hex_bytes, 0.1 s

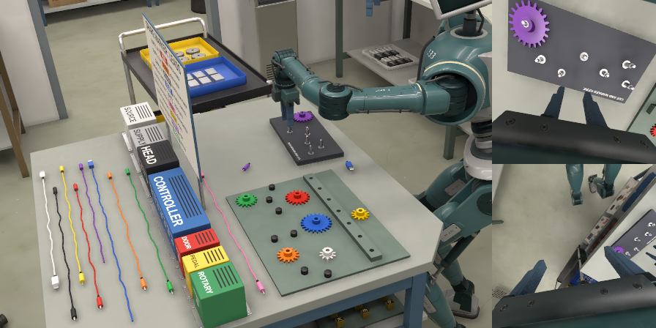R 381 633 1999, 0 100 0, -38 0 -92, 110. L 62 896 1729, 0 100 1, 31 1 -95, 36. Base. Camera 986, -4 52 85, 100 8 0

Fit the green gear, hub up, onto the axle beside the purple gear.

80080080080080080000072F8EC802800800800AC5800800800
